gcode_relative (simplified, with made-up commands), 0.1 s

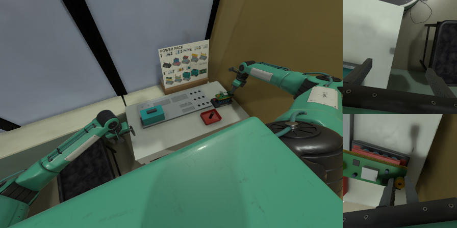R 505 -721 855, 0 0 -100, 36 -93 0, 19. L 473 122 845, 0 0 -100, 0 100 0, 110. Base. Camera 119 -31 1494, 50 -22 -83, -41 -91 0

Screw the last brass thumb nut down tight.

T1 G91 G1 X0.0 Y0.0 Z0.0 A0.0 B0.0 C-2.3 S0.3
